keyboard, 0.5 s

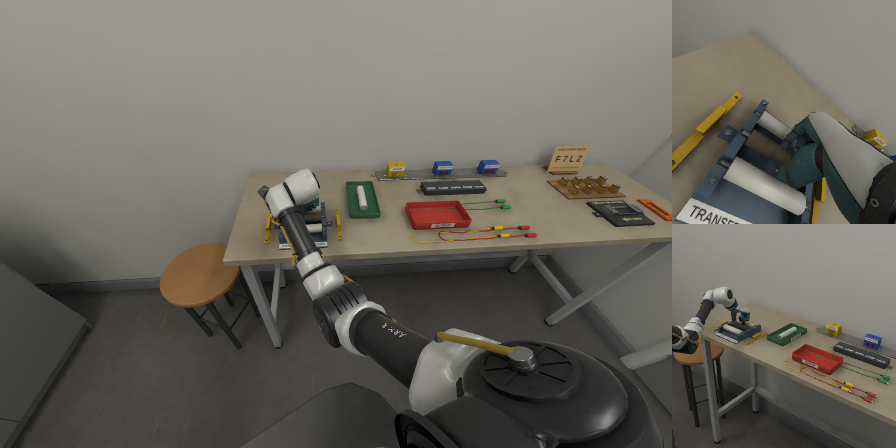R -97 550 594, 0 100 -1, -8 1 100, 11, tips 15 29 124, 15 65 125, 6 44 72, -9 40 63, -21 39 57. Base. Head -30 42. Camera 1440, 1 70 71, 100 -2 0

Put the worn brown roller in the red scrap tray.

> d25 r41 w2 x11 thumb 0 1 0 index 0 -1 0 middle 0 0 -4 ring 0 0 -4 little 0 0 -4
